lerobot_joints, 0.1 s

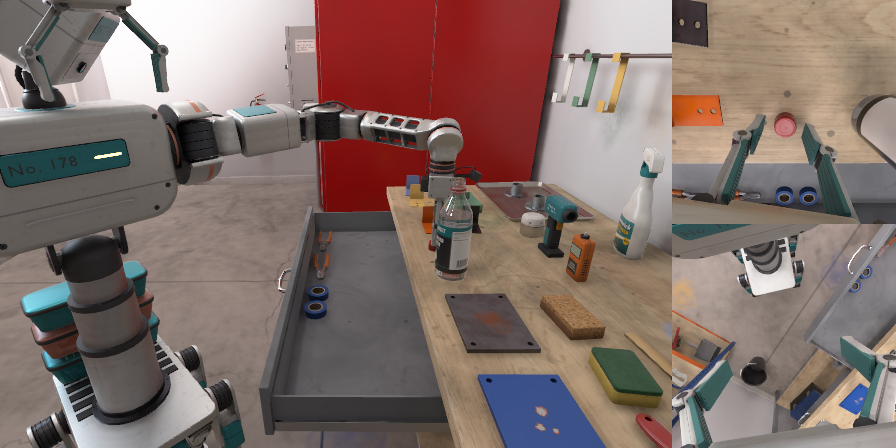R joints 143 2 -86 74 -90 134 -147, 340 44 607, 0 0 -100, 0 100 0, 144. L joints 103 77 -108 66 -118 104 -11, 489 732 196, 0 0 -100, 54 -84 0, 56. Torso joints 297. Camera 1025 -132 650, -68 62 -39, 68 73 -3
{"right_j1.pos": 142.7, "right_j2.pos": 1.5, "right_j3.pos": -85.9, "right_j4.pos": 74.3, "right_j5.pos": -89.7, "right_j6.pos": 134.3, "right_j7.pos": -147.5, "right_grip.pos": 100, "left_j1.pos": 103.3, "left_j2.pos": 76.6, "left_j3.pos": -107.9, "left_j4.pos": 65.9, "left_j5.pos": -117.5, "left_j6.pos": 103.7, "left_j7.pos": -11.1, "left_grip.pos": 39, "t1.pos": 297.3}

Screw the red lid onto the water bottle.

{"right_j1.pos": 142.7, "right_j2.pos": 1.5, "right_j3.pos": -85.9, "right_j4.pos": 74.3, "right_j5.pos": -89.7, "right_j6.pos": 134.3, "right_j7.pos": -147.5, "right_grip.pos": 100, "left_j1.pos": 102.1, "left_j2.pos": 76.6, "left_j3.pos": -107.8, "left_j4.pos": 65.9, "left_j5.pos": -116.7, "left_j6.pos": 102.3, "left_j7.pos": -10.4, "left_grip.pos": 39, "t1.pos": 297.3}
